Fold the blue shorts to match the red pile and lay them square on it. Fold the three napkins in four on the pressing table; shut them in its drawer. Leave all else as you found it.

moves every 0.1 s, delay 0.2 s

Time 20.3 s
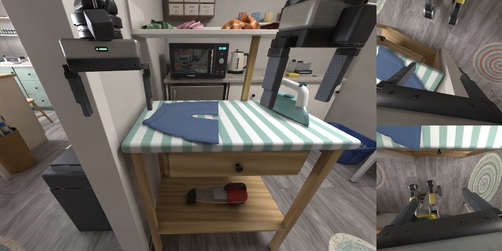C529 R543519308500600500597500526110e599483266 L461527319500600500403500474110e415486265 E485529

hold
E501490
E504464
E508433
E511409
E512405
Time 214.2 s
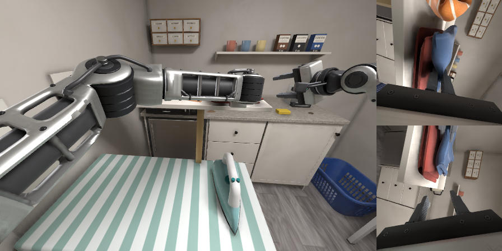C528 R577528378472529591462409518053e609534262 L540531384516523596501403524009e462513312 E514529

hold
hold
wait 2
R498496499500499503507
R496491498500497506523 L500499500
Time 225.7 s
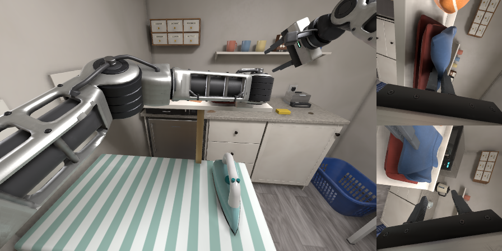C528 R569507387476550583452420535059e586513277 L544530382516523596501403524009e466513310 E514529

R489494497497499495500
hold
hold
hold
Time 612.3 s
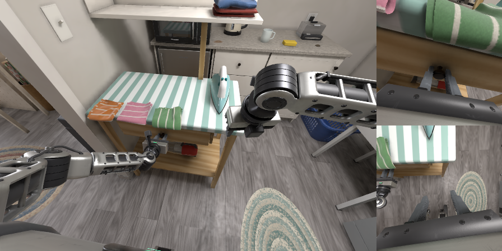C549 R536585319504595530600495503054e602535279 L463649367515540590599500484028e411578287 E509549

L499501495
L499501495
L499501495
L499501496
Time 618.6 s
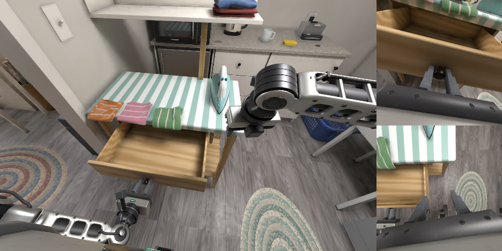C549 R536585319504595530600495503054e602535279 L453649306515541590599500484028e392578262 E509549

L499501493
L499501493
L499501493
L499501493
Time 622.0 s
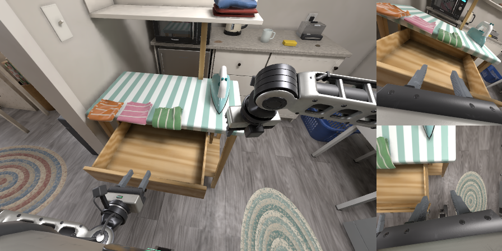C549 R536585319504595530600495503054e602535279 L453621305517534593598482489059e382567260 E509549

L507496519496496484503
L506498517498495484500
L505499516499494484500
L505500514499495484500
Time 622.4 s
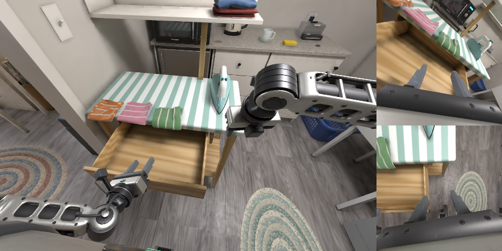C549 R536585319504595530600495503054e602535279 L456618314519536592591458498062e382565263 E509549

L505499513499495483500
L505499512499495483500
L504500512499495484500
L504500513499494484500
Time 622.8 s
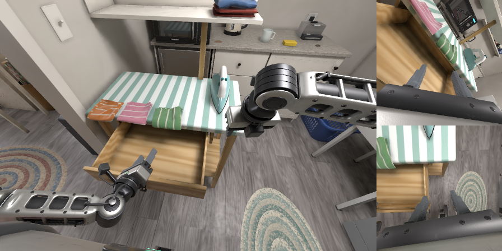C549 R536585319504595530600495503054e602535279 L459617321520532593577436506062e384568265 E509549

L505499513499494484500
L505499514499495484500
L505500515499495484500
L506500517499495484500e508506507
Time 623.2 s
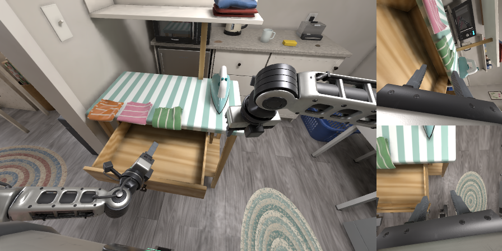C549 R536585319504595530600495503054e602535279 L461617326519529594558419513062e386570265 E509549

L507500520499494484500
L508503523499495484500
L509506527499495484500
L509508530499495485500
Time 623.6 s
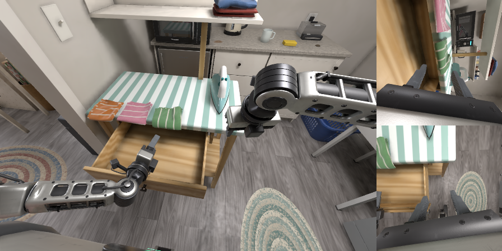C549 R536585319504595530600495503054e602535279 L464617334518526595535408518062e389573268 E509549

L510510529499495487500
L508509523499496490500
L505506517500498493500
L502504509500499496500
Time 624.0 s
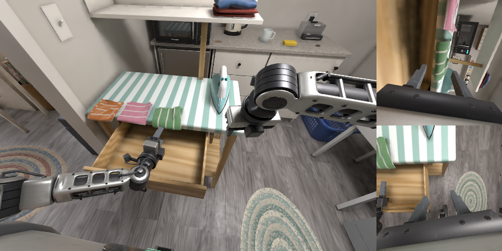C549 R536585319504595530600495503054e602535279 L468621347516523596511403521062e397579271 E509549

L501501502
hold
hold
hold
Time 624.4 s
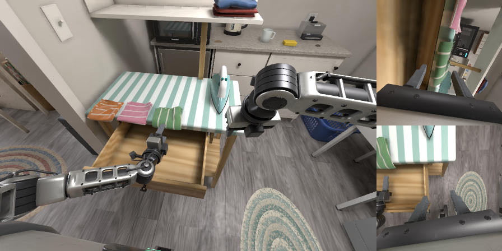C549 R536585319504595530600495503054e602535279 L469622352516522596504402521062e400581272 E509549

hold
L500501502
L501501505
L502501509
L502502511
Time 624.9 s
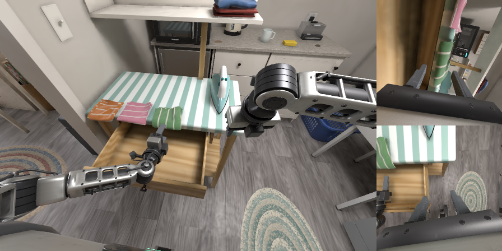C549 R536585319504595530600495503054e602535279 L469623352516522596504402521062e400581272 E509549

L502501513e505498509
L503501514500500499500
L503500515
L503500516
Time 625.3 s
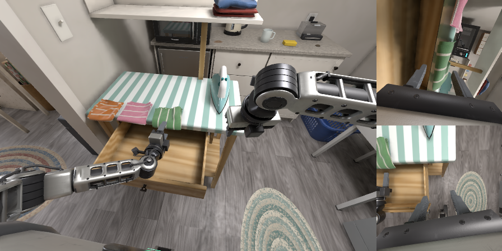C549 R536585319504595530600495503054e602535279 L470623357516522596504402521062e403581275 E509549

L502499515
L501498511500500500495
L501494505
L500489501500500500490
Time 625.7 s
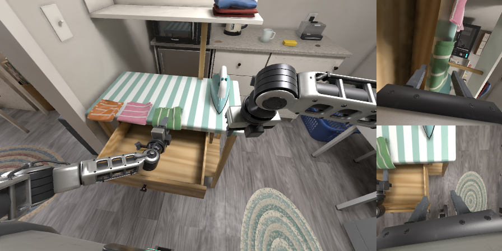C549 R536585319504595530600495503054e602535279 L472623364516521596503402521060e406581278 E509549

L499486499
L500487499
L500492500
hold
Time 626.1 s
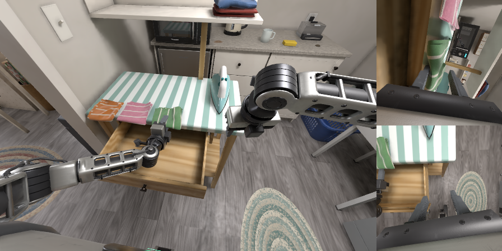C549 R536585319504595530600495503054e602535279 L472618364516522596503402521047e405580279 E509549

L500500500
L500500500500500500484
hold
L500500499
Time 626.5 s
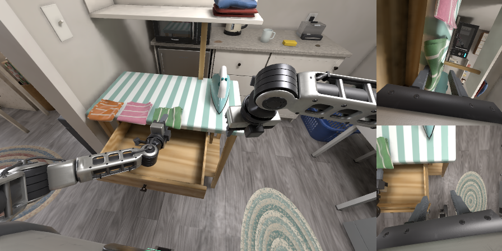C549 R536585319504595530600495503054e602535279 L472617364516521596503402521046e404579279 E509549

hold
hold
hold
L500502500500500501489
L500504499500500501479
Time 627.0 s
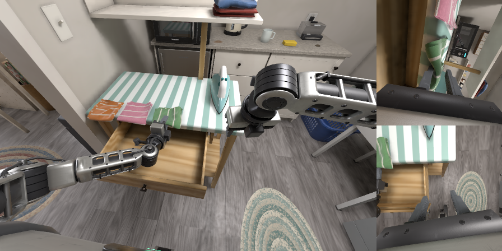C549 R536585319504595530600495503054e602535279 L472617364516522596503402521031e404579279 E509549

L500504499
L500504499500500500494
L500505499500500500494
L500505499
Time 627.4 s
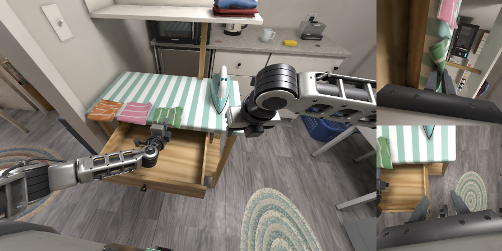C549 R536585319504595530600495503054e602535279 L472618364516522596504402521005e404580279 E509549

L500503499
hold
L500500500499500500490
hold
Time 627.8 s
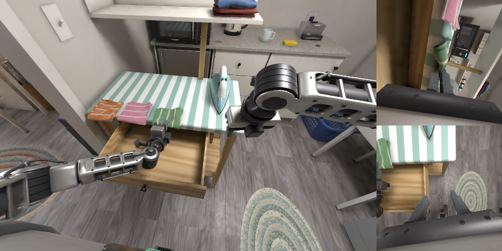C549 R536585319504595530600495503054e602535279 L472620363516522596504402521005e405580278 E509549

L500500500500500500500
L500500500
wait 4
L500496500499500500500
L500491499498500500500
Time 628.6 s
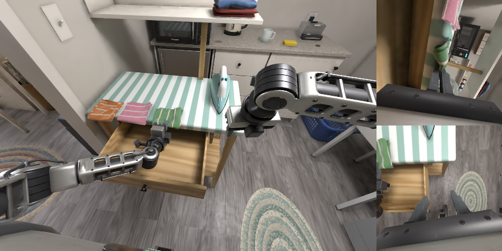C549 R536585319504595530600495503054e602535279 L472620363516522596504402522004e405580278 E509549

L500486499497500500500
L501481499497500500500
L501478499496500500500e491487508
L501476499494501501500
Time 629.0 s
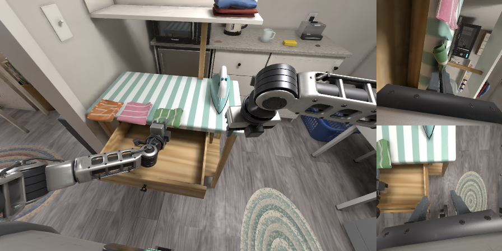C549 R536585319504595530600495503054e602535279 L472616363516525596504403524004e403579279 E509549

L502474498494501501500
L503474497494501501500
L504477497493501501500
L506481497493501501500
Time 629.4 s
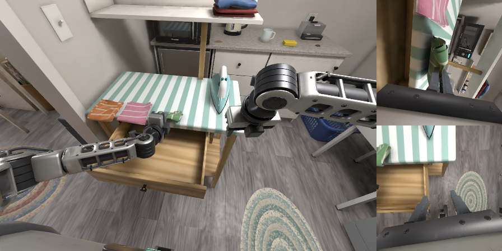C549 R536585319504595530600495503054e602535279 L472606362516532593505405532004e399573282 E509549

L508486493495501501500
L510491489496501501500
L514494484496501501500
L518496480496502501500
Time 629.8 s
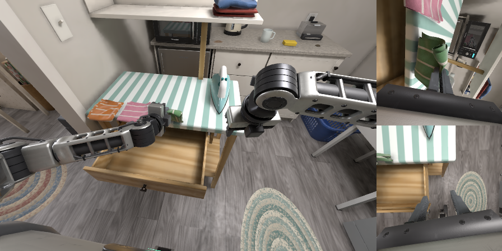C549 R536585319504595530600495503054e602535279 L475597360517541590507409540004e398568285 E509549

L519497479496502501500
L518500480497501501500
L517505482498501500500
L517509483
